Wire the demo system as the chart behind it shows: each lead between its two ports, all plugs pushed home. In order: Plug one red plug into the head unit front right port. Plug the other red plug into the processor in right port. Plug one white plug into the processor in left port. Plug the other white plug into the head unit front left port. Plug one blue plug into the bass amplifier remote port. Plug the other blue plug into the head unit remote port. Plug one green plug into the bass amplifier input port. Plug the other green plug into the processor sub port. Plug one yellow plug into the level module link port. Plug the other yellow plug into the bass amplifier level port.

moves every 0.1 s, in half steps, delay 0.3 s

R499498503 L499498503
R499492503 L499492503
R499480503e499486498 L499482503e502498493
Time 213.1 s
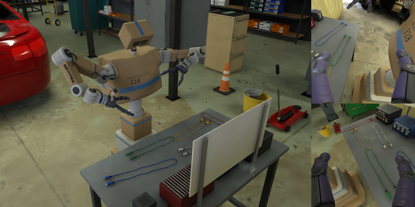C529 R460692595585544528522519404126t500426646i500574647e371621609 L522680667431540440429479567126t500575646i500426647e585666763

R499464503e499470498 L499466503e500490489
R499450503e497458499 L499450503e502478487
R499442503e495454504 L499442503e502470487
R499444503e495456504 L499444503e502468487
R499450503e497458499 L499452503e500468489
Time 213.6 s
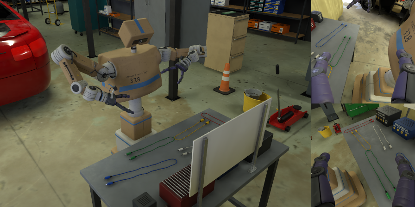C529 R460685595585544528522519404126t500426646i500574647e370616609 L522674667431540440429479568126t500575646i500426647e585663762

R499454503e499460496 L499454503e499468492
R499456503e499460496 L499456503e500468494
R499456503e499460498 L499456503e499468492
R499454503e501458497 L499454503e500470489
R499460503e502462493 L499460503e499474492
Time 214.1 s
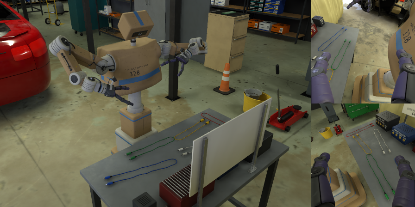C529 R460673595585544528522519404126t500426646i500574647e369604610 L522661667431540440429479567126t500575646i500426647e585655760

R499476503e502474489 L499476503e498484494
Le499496496
hold
L499498503
hold
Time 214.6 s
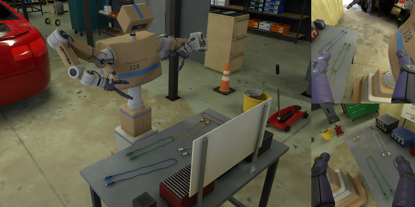C529 R460666595585544528522519404126t500426646i500574647e369596609 L522654667431540440429479567126t500575646i500426647e585649758

hold
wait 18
R500502500517510505500t500510500i500490500 L491490503509500518500t500489500i500511500
R502510495538522510500t500512500i500488500 L480480503519498540500t500488500i500512500
R505518490561536516500t500511500i500489500 L472470504534498564500t500489500i500511500
R506522487578546521500t500508499i500490499 L472460504544500582500t500492499i500510499
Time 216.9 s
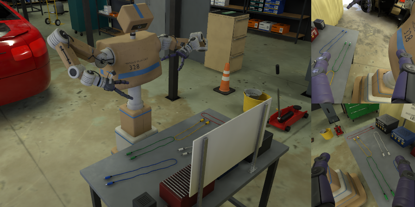C529 R460666595585544528522520404126t500426646i500573647e369597609 L522654667431540440429478567126t500574646i500426647e585650758

R507524489586550522500t500506500i500489500 L481454507549504591500t500494500i500511500
R505526490586550520500t500505500i500489500e493530481 L494454508549506591500t500495500i500511500
R505526490588550522500t500506500i500488500e496528482 L508458510552510592500t500494500i500512500
R506528487590550521500t500507500i500489497e494534483 L523462511554512593500t500493500i500512496
R508528487590550519500t500508500i500489492e492538484 L538470512554516591500t500492500i500512492
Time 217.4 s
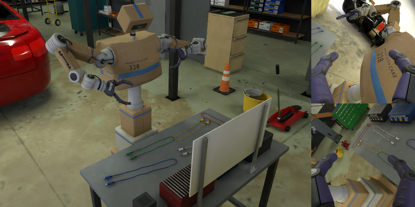C529 R462671592588542524484573433096t500442646i500554647e367604605 L516644668414509449462421549095t500558646i500446647e583662758

R508528487591552518500t500508500i500488486 L552476514556520591500t500492500i500514485
R506528487590550519500t500508498i500488487 L562488514553522589500t500492497i500511487
R504528488589550517500t500508494i500489491 L572502517552524588500t500492494i500510492
R505530490588550515500t500508491i500490496 L579516521552526586500t500492491i500510497
R507532489590550515500t500510488i500491499 L585530523552526586500t500489488i500511499
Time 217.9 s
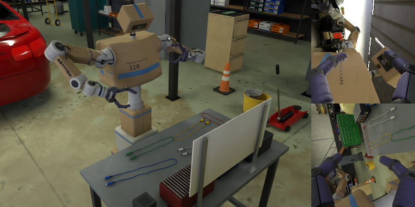C529 R464679587590540517457588518066t500453646i500535637e364614601 L526635670419464453539408502064t500547646i500466636e574678763

R506532487590550515500t500511489i500495500 L587544524552528586500t500489490i500505500
R504532488590552515500t500509493i500495500e499536490 L588554526551530584500t500491493i500505500
R502536489589552513500t500506497i500496500 L587566531549530584500t500494497
R505536490588552513500t500505499 L584572534548528583500t500495499
R505538490589554513500t500505500 L583582536547528585500t500495500
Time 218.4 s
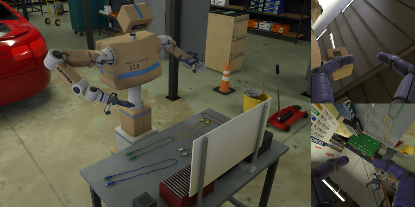C529 R466688583590541510473537589037t500469632i500523631e362624599 L547642675447437444584469456035t500531632i500479631e559690773

R503538490587556512500 L581586537545528586500i500502499
R501540491587556512500t500505499i500495498 L579592538547526590500t500494498i500507497
R501540491586556510500t500504500i500499500 L575592537544522588500t500499499i500502499
R499542492586558510500t500501499i500497499 L574594540543520591500t500495498i500507497
R500544494586560510500t500505498i500492496 L572594542540516590500t500499501i500496502
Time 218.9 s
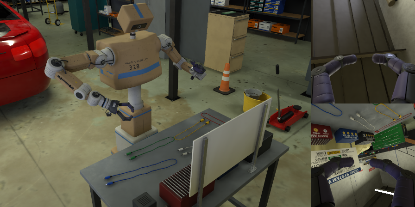C529 R467699580589546501519460590026t500476630i500519631e360637598 L570662683479437425562551440025t500523630i500482630e543694784

R498544494586562510500t500501500i500502500 L572594542537512591500
R499546496582562509500t500501501i500504501 L569592544534506590500
R497548499582564509500 L569594545534500590500
R498546501580566510500 L568590548533496588500
R496548501580568510500i500501501 L567590551531490587500
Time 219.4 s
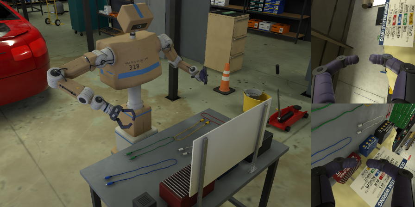C529 R467711577583555495555418517016t500481629i500514629e360652600 L590688692508463407492592463020t500519630i500483630e537692791

R495550504580570510500 L566588555531484587500
R494550506577572509500 L564584560530476583500
R494548506574572510500 L561580565528470579500
R494550508572574511500 L560576572527464575500
R494548508570574511500 L560574579529458575500
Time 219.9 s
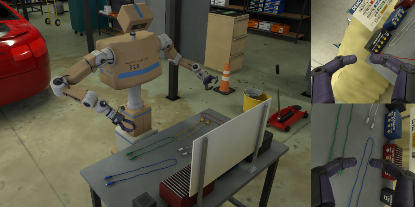C529 R466724577574567491544442432022t500481630i500519631e364665601 L608713705528505404428567482021t500519630i500481631e539687795

R494538508554560508500 L557564584529454568500
R494528508539546507500 L556556592527448565500
R496514506521526505500 L552544598526444556500
L548534604526440550500
L546520611528434543500
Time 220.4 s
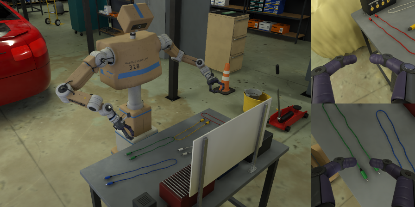C529 R465737579563577491493494400022t500481630i500519631e369675602 L624734725541550423409517462021t500519630i500481631e546681796

L540510611528434537500
L531498593524444525500
L520494567516458515500e525474499
L509492537509476507500e515482501
L500496513505492502500e508494499
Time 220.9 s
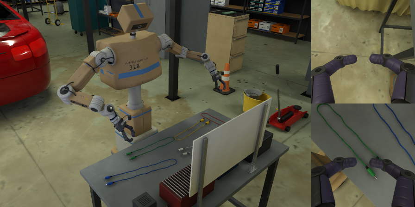C529 R465738580561579491486500401022t500481630i500519631e370675602 L636742754546580463440498420022t500519630i500481631e553675796

hold
hold
hold
hold
R496496501 L497494499
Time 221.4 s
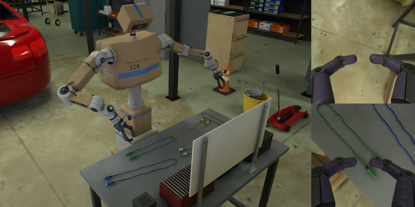C529 R465738580561579491486500401022t500481630i500519631e370675602 L638742761547585475452500412022t500519630i500481631e555673796

R494496502 L496494499
L496494499
hold
hold
hold
B502498497
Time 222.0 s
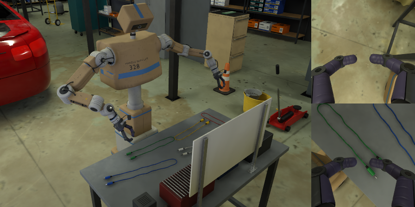C529 R464738580561579491486500401022t500481630i500519631e370675602 L638741760547585475452500412022t500519630i500481631e555673797

B509494489
B518487477
B527479465
B534473455
B541468447
B544465442
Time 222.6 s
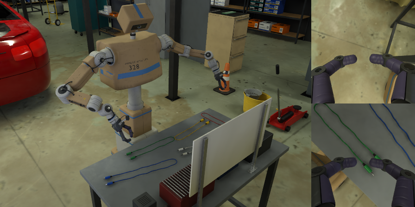C529 R459737574560579488481500402022t500481630i500519631e365675599 L641741747546585472448500415022t500519630i500481631e561673783

B546463439
B545464440
B544465442
B538470450
B532475458
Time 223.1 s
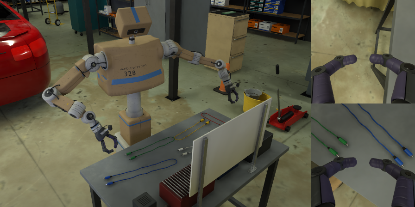C529 R434738548557579477462500407022t500481630i500519631e346675592 L646741682539585464432500426022t500519630i500481631e575672732

B522483471
B513490483
hold
hold
hold
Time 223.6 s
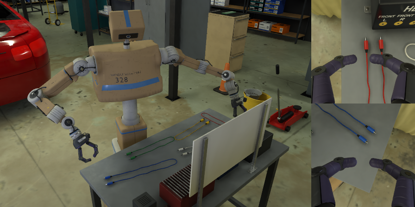C529 R412738533553579469449500414022t500481630i500519631e332674590 L641741633534585459422501437022t500519630i500481631e578672699

hold
hold
hold
hold
hold
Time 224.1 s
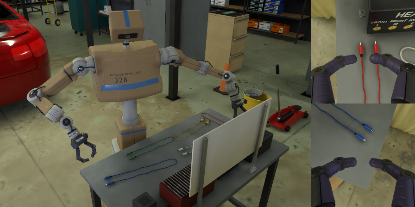C529 R411738533553579469449500414022t500481630i500519631e333675589 L642741632533585459422500438022t500519630i500481631e579672698

hold
hold
L504514499
L511532496500498500500
L514546493500496500500
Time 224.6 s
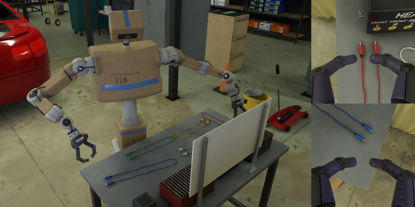C529 R411738533553579469449500414022t500481630i500519631e333675590 L642741632533585459422500438022t500519630i500481631e579672698

L518552491500496500500
L514556493500496500500
L511552494
L506542498
L502530499
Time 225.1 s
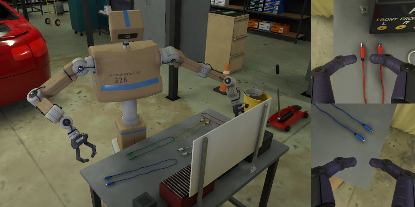C529 R411738533553579469449500414022t500481630i500519631e333675590 L645752630534585459423500436022t500519630i500481631e580677690

L503518503
L505512509
L505510509
L502510506
L499506503
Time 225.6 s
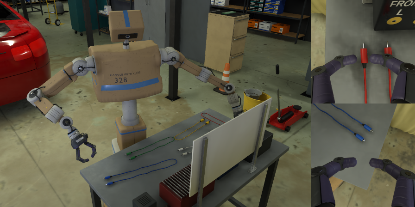C529 R411738533553579469449500414022t500481630i500519631e333675590 L647761630534585460424500435022t500519630i500481631e580680684

hold
hold
Lt500495500i500505500
hold
hold
